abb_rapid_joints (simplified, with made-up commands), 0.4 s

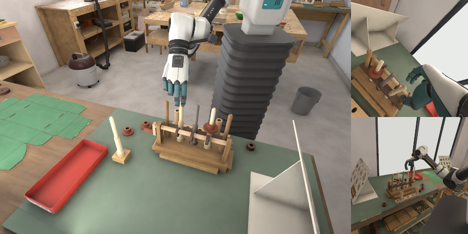R joints 23 36 102 31 -86 11, 521 -416 255, 0 -1 -100, 100 -8 1, 37, tips 15 21 124, 24 73 125, 7 73 125, -10 40 66, -21 39 60. Torso joints 447. Base. Camera 1037 -431 607, -76 0 -65, -1 100 1
MoveAbsJ [22.7,35.7,101.8,31.2,-85.5,10.5], v10, fine, tool0;
g_MoveTo 37.0;
Set_thumb [15.2,21.1,124.2];
Set_index [24.0,72.8,125.0];
Set_middle [6.8,73.3,125.5];
Set_ring [-9.8,40.1,66.3];
Set_little [-21.0,38.7,59.8];
Set_torso [446.8];
Set_base [0.0,0.0,0.0];

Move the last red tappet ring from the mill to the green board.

MoveAbsJ [31.3,21.3,100.5,26.4,-94.0,-2.9], v300, fine, tool0;
g_MoveTo 37.4;
Set_thumb [15.3,21.2,124.2];
Set_ring [-9.8,40.2,65.6];
Set_little [-20.7,38.7,59.8];
